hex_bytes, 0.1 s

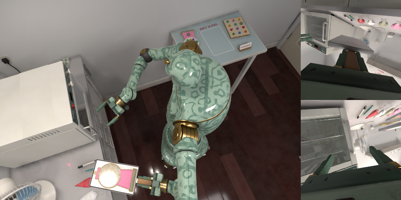R -370 1159 434, -76 26 -59, 62 0 -79, 110. L -150 1206 75, -98 10 18, -18 0 -98, 28. Base. Camera 1428, -7 91 42, 100 8 0

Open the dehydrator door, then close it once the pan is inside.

80180C8548027F57F9000800800800800800800FF4800800800
